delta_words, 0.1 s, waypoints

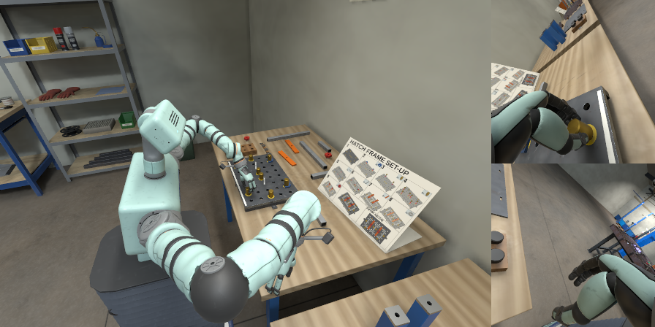R 62 592 346, 0 100 0, -64 0 -76, 45, tips 12 10 104, 18 68 105, 3 68 106. L -29 730 898, 0 100 0, -71 0 70, 17, tips 13 -25 104, 18 -55 105, 3 -54 105. Base. Camera 762, -3 54 84, 100 5 0

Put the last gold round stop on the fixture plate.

R right 0 tipaway 0 open 1t500499500i500500500m500501500 L down 5 ccw 1 close 14t501488496i499506498m501505498 B500500500
